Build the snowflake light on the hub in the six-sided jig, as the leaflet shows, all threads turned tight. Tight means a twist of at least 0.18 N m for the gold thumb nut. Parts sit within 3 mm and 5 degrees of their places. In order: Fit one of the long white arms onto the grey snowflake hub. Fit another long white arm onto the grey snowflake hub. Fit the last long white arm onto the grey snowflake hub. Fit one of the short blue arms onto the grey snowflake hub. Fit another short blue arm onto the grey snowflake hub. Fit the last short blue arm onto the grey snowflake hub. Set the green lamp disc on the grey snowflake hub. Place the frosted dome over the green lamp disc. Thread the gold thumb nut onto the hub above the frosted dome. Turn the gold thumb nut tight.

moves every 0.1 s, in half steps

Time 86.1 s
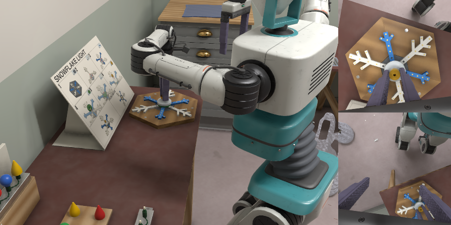C531 R559618563500600500437500422128e631543582 L494670559500600500518500402027e483598485

L498504499500612500500
L498504499500612500500
L500504500500612500500
L500504500500612500500
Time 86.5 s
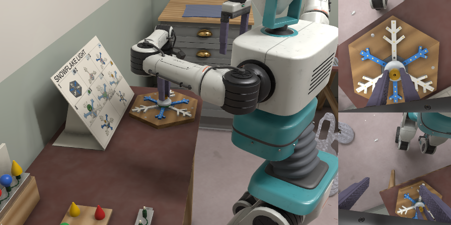C531 R559618563500600500437500422128e631543582 L494670559500600500438500421027e482598485

L500504500500612500500
L498504499500612500500
L498504499500604500510
L500504500500564500508
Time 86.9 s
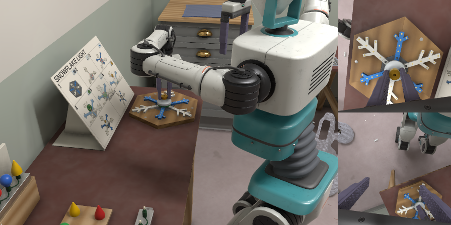C531 R559618563500600500437500422128e631543582 L494670559500600500402500481027e482599485

L500504500500522500500
hold
L500502500500502500500
hold
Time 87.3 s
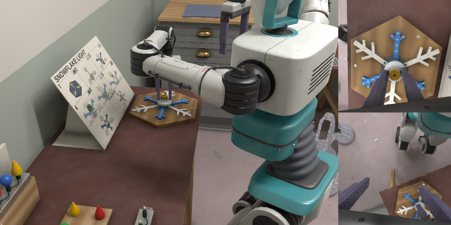C531 R559619563500600500437500422128e631543582 L494671559500600500400500492035e482599485

L500500500500492500500
L500500500500452500500
L499500502500412500500
L499500502500394500500
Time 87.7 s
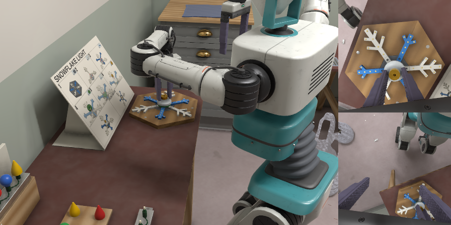C531 R559618563500600500437500422128e631543582 L494671559500600500409500458035e482599485

L500500500500390500500e500492500
L500498500500390500500
L500498500500390500500
L500500500500390500500
